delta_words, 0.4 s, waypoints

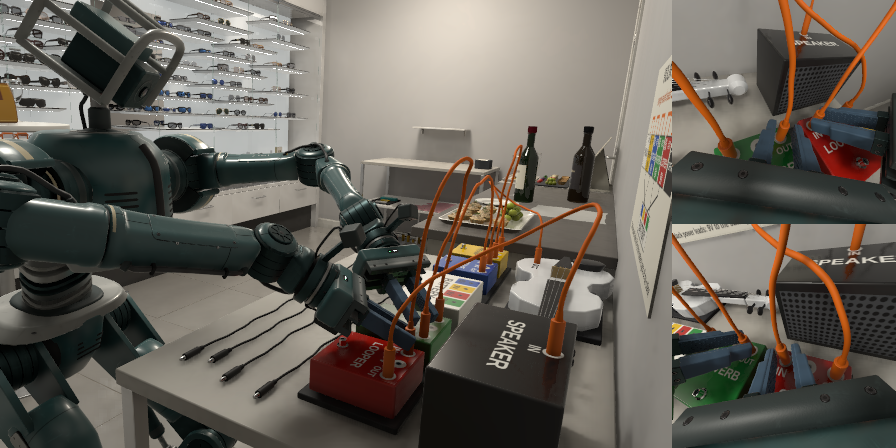R 102 277 584, 87 50 -3, -2 -2 -100, 21. L 136 273 646, 40 49 -77, -89 0 -46, 23. Base. Camera 1179, 1 22 98, 100 -4 0

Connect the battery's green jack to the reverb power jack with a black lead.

R left 4 up 1 away 1 tipleft 2 L left 1 away 4 tipaway 2 tipleft 1 close 1 B500500500
